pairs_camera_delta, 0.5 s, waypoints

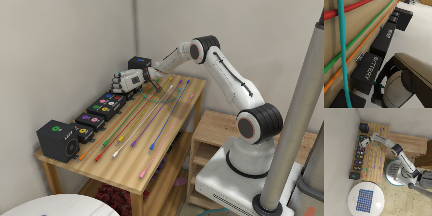R -270 -124 1499, -78 0 63, -56 46 -69, 0, tips 25 53 155, 26 78 157, 9 64 89, -14 62 79, -31 59 72. Base. Camera 1620, 1 -84 -55

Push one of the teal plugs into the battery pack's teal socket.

position x=-1 y=+2 z=+0 rotation rx=-0.5 ry=+0.2 rz=-0.3 thumb thumb_x=+4 thumb_y=+28 thumb_z=-17 index index_x=+6 index_y=-27 index_z=-18 middle middle_x=+0 middle_y=+0 middle_z=+0 ring ring_x=-1 ring_y=+0 ring_z=+0 little little_x=+1 little_y=+0 little_z=+0 | base forward=+0 left=+0 turn_left=+0.0
